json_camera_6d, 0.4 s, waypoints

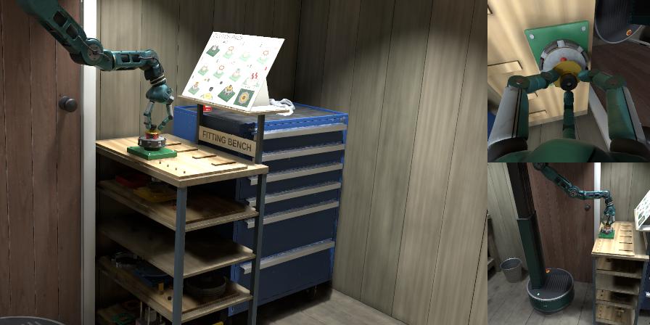R -342 -141 2278, -25 95 21, -97 -22 -13, 38, tips 0 -28 152, 23 13 152, -24 14 153. Base. Camera 1395, 6 -97 -24
{"arm": {"position": [-0.342, -0.141, 2.278], "rotation": [0.078, 0.238, -0.968, -0.966, -0.221, -0.132], "gripper": 0.038, "thumb": [0.000, -0.028, 0.152], "index": [0.023, 0.013, 0.152], "middle": [-0.024, 0.014, 0.153]}, "base": [0.000, 0.000, 0.000]}

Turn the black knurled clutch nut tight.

{"arm": {"position": [-0.342, -0.143, 2.279], "rotation": [0.546, 0.235, -0.804, -0.781, -0.204, -0.590], "gripper": 0.038, "thumb": [0.000, -0.027, 0.153], "index": [0.024, 0.013, 0.152], "middle": [-0.024, 0.014, 0.153]}, "base": [0.000, 0.000, 0.000]}
